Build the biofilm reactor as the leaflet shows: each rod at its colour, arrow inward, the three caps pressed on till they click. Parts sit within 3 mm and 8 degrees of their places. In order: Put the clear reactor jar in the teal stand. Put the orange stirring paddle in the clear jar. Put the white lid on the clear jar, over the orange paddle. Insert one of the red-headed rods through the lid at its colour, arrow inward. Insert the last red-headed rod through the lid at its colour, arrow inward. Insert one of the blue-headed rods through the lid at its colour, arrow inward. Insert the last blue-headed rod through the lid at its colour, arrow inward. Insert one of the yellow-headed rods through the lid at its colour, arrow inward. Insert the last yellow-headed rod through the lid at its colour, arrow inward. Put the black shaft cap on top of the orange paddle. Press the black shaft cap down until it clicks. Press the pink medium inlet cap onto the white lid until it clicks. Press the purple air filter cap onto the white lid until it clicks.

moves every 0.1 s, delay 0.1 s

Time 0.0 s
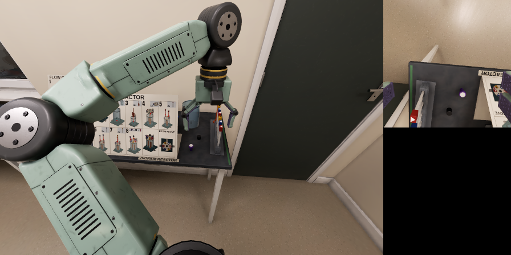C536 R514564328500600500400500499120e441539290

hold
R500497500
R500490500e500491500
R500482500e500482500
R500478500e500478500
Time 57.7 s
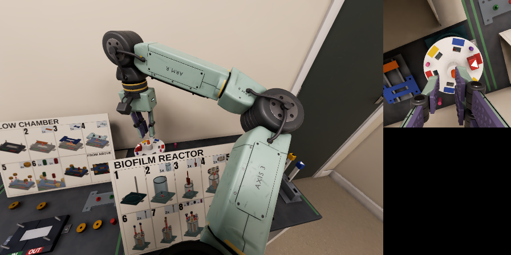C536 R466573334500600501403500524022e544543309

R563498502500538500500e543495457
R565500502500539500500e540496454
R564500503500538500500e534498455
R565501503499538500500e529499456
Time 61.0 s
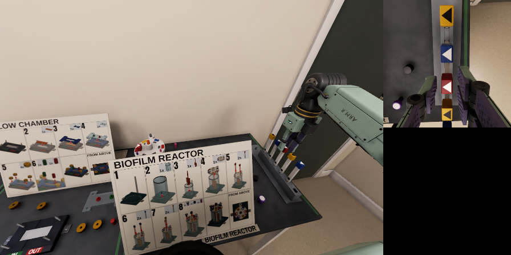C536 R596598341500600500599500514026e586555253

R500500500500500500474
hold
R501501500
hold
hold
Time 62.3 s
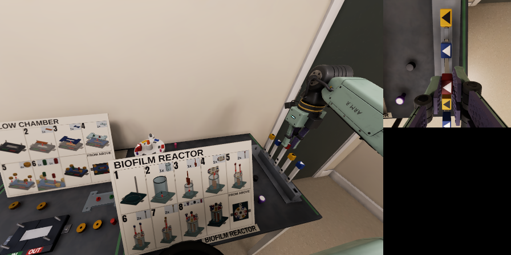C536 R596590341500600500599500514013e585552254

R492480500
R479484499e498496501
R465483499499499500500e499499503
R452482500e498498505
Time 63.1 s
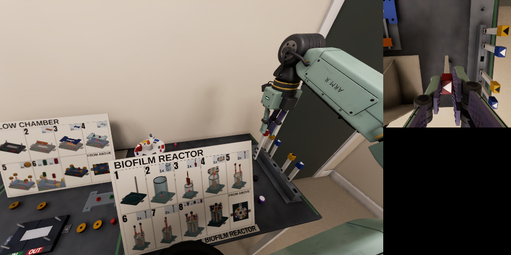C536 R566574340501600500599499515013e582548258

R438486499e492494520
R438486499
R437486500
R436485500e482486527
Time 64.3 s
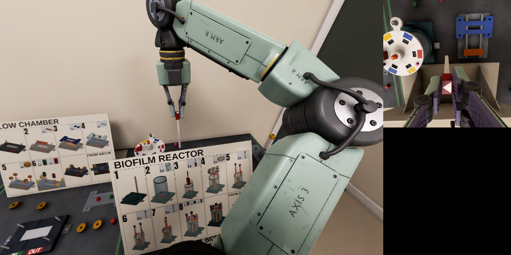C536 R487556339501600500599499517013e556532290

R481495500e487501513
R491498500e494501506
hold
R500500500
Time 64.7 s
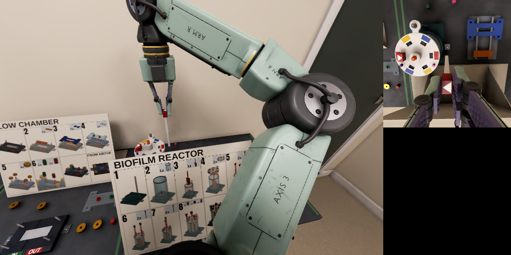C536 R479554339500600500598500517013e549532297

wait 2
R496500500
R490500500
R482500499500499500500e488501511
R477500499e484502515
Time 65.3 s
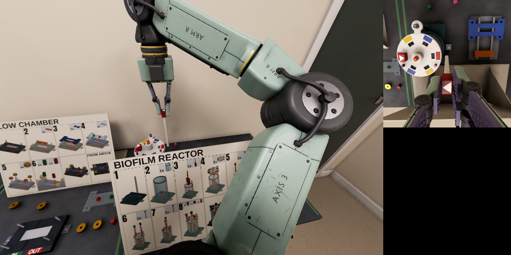C536 R477554339500600500598500517013e548532298

R480500499500499500500e486501512
R487500499e490500507
R494503500
R498507500
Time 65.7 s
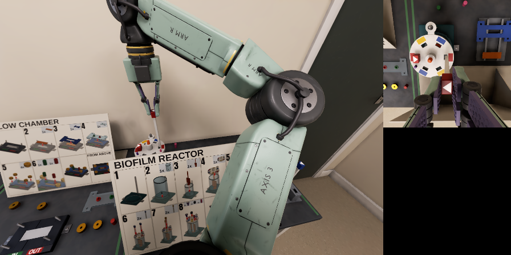C536 R469554338500600500598500519013e542532302

R500509500
R501508500
hold
R500502500
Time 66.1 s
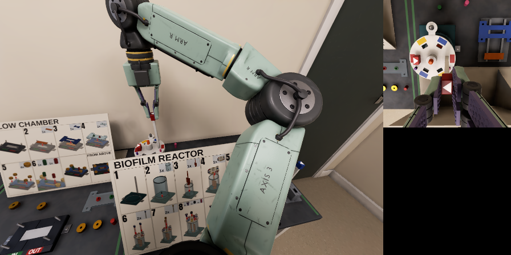C536 R469557338500600500598500519013e543534303

hold
R500500500
R500500500
R500505500
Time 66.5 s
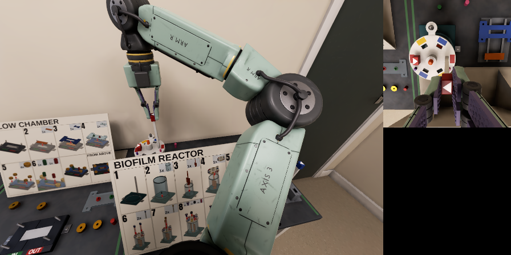C536 R469558338500600500598500519013e543534303

R500513500
R500524500
R500532500
R500540500
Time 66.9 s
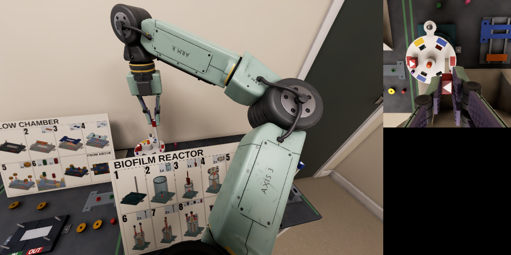C536 R469565338500600500598500519013e545536303

R500546500
R500544500
R500537500
R500525499
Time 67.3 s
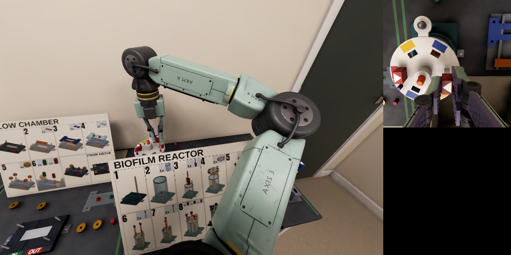C536 R469584338500600500598500519013e550543305

R500515499500500500510
R500507500500500500506
hold
hold
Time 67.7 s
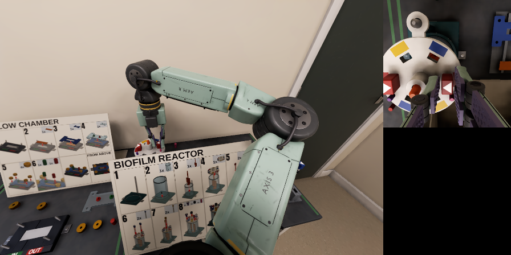C536 R469590338500600500598500519019e551546306

R500500500
hold
hold
hold
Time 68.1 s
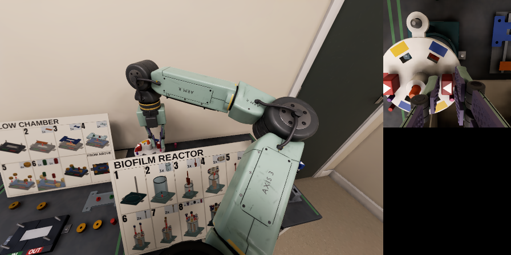C536 R469590338500600500598500519019e551546306

hold
hold
hold
R500494500
R501488500
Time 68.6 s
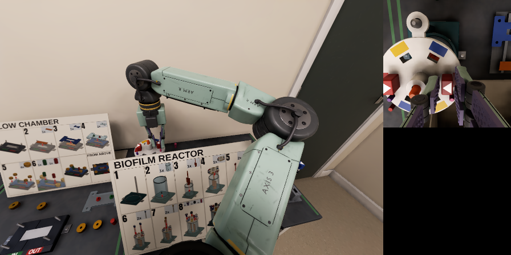C536 R469589338500600500598500519019e551546306

R506487500
R514489502
R529492504e518506489
R544495504500500500507e528511482
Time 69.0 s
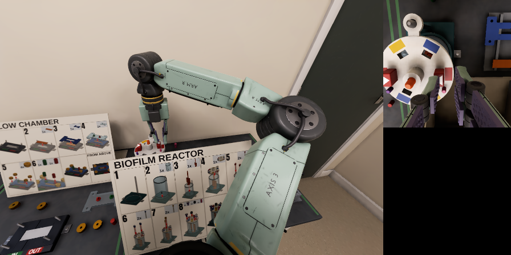C536 R473584339500600500598500519019e553545304

R557499505e534514475
R562500506500501500500e535516471
R564502506e533516469
R566503506e529504461
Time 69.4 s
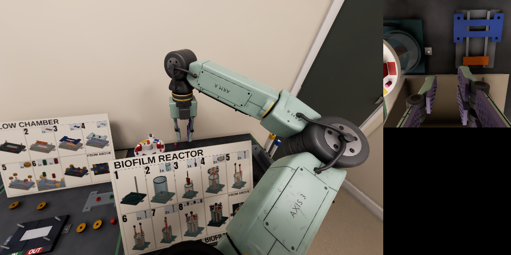C536 R497584341499600500598501518026e566551294

R567504506e524501461
R566503507500501499500e520503465
R566504507e516499465
R564504506e512499470
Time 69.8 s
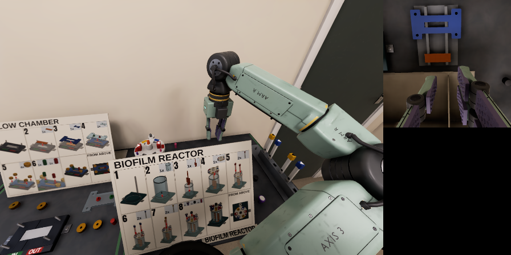C536 R526585344499600500599501517026e578554279

R564503506e511505476
R565504507500501499500e506496477
R567504507e504495481
R566502506e504501488
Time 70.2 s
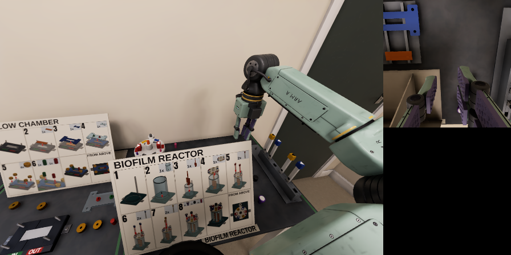C536 R554587347500600500599500516026e582554267

R565503507
R564504507500501499500
R556504506
R548503505
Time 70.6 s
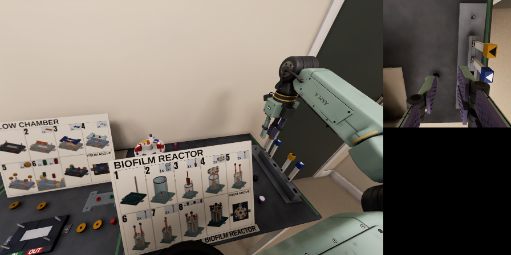C536 R582588350499600499599501515026e584555264

R535502505
R520501504
R508500502
hold
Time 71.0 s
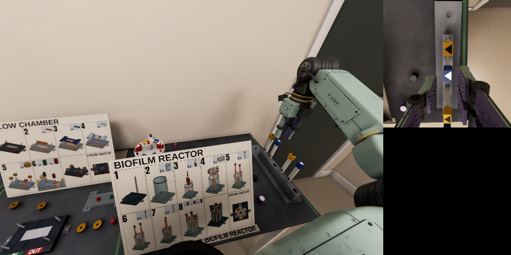C536 R595589351500600499599500515026e584557266

hold
hold
hold
R500504501500501500500
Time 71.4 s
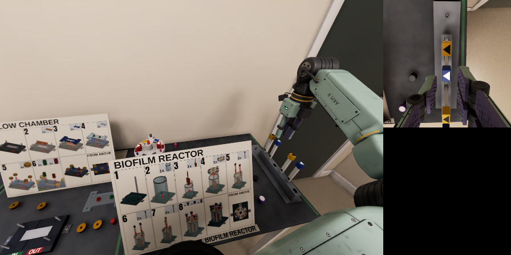C536 R595589351500600500599500515026e584556266

R500510501
R499516500500501501500
R499519500
R500516500501501500500
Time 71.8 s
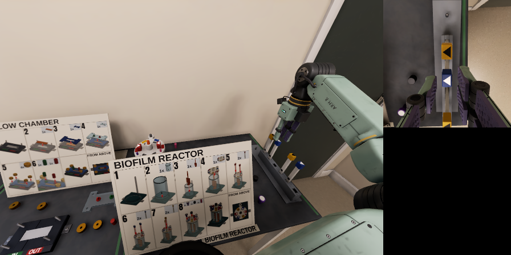C536 R595594351500600500599500514026e584558266

R501511500
R500504500500500500500
hold
hold
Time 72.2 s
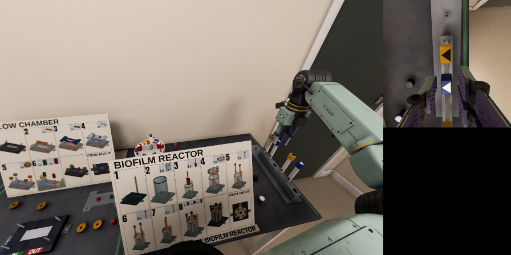C536 R595598351500600500599500514026e586561265

R500500500500500500474
hold
R500501500
hold
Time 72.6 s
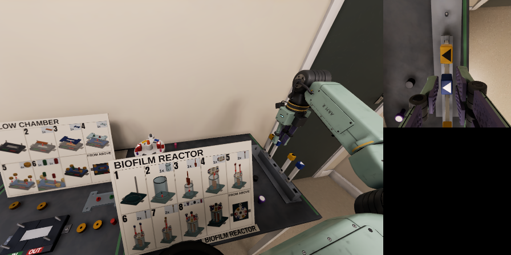C536 R595598351500600500599500514019e585561265

hold
hold
hold
hold
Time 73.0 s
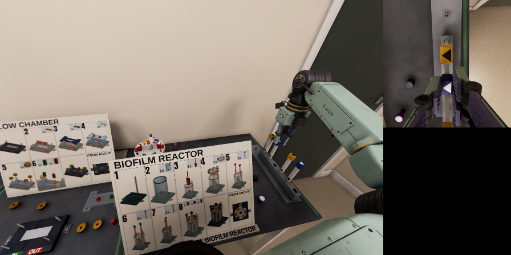C536 R595598351500600500599500514013e586561265

R500493500
R500485500
R500475500
R499469500
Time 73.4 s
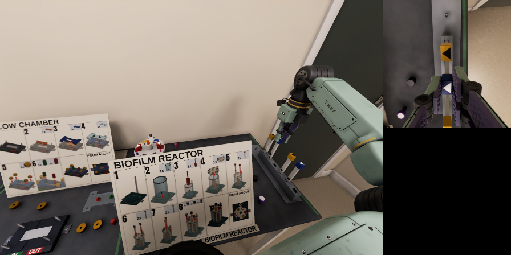C536 R595593351500600500599500514013e585559265

R496473500500499500500
R490479500500498500500
R477484500500494500500
R462483501500490500500
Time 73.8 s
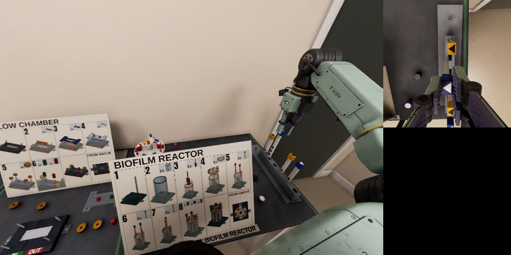C536 R592583351500600500599500516013e582554267

R448483501500487500500
R440483501500485500500
R435484501499483500500
R433485501499483501500
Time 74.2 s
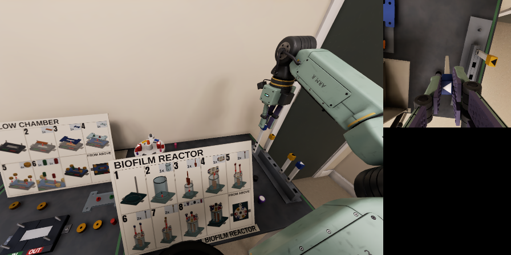C536 R569576351501600501593499536013e580550268

R434486501500484501500
R435486501500484501500
R433485501500483501500
R434485501500483501500
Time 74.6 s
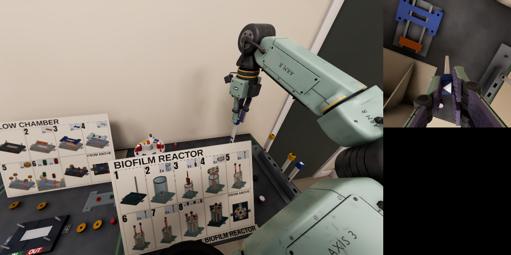C536 R541569352501600500582499557013e575545275

R435486501500483501500
R434486501500483500500
R434486501500483500500
R434485501500483501500
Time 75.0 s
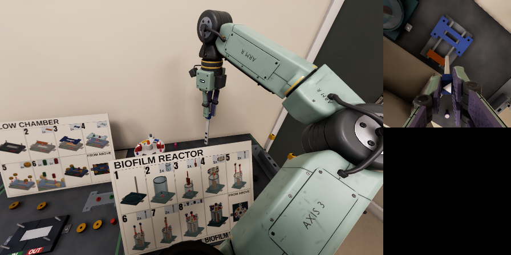C536 R512563352501600500565499576013e566540286

R436486502500484501500
R437486501500485501500
R442487501500486501500
R453490501500488500500
